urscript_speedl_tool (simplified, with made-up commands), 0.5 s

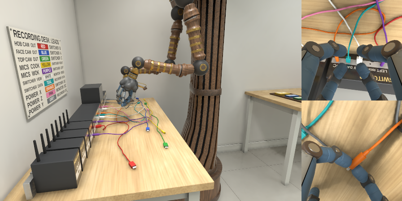R -226 414 1578, 0 100 0, -98 0 19, 8, tips 0 -13 162, 129 0 171, 0 14 161, -120 0 175. L -201 307 1176, -42 91 3, 75 37 -55, 33, tips 0 26 179, 26 0 179, 0 -26 178, -26 0 179. Base. Camera 436, -1 25 97, 100 3 0

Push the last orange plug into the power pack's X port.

right: speedl(in_tool([-0.125, 0.011, -0.014, 0.00, 0.00, 0.00]), a=5)
right: rq_move(255)
right: set_thumb([0.000, 0.000, 0.000])
right: set_index([-0.016, 0.000, 0.008])
right: set_middle([0.000, 0.000, 0.000])
right: set_ring([0.005, 0.000, 0.003])
left: speedl(in_tool([0.001, 0.000, -0.001, 0.00, 0.00, 0.00]), a=5)
left: rq_move(212)
left: set_thumb([0.000, 0.000, 0.000])
left: set_index([0.000, 0.000, 0.000])
left: set_middle([0.000, 0.000, 0.000])
left: set_ring([0.000, 0.000, 0.000])
set_base([0.000, 0.000, 0.000])
